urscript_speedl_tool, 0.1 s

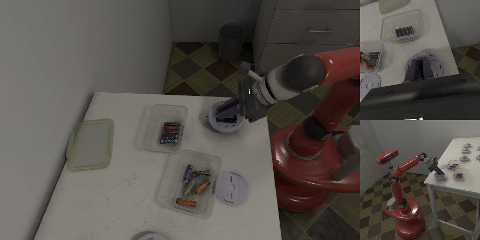R 81 520 363, -72 69 7, 9 -1 100, 15. Camera 1519, -6 83 55, 100 7 0

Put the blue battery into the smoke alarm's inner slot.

speedl(in_tool([0.000, 0.000, 0.000, 0.00, 0.00, 0.00]), a=5)
rq_move(190)
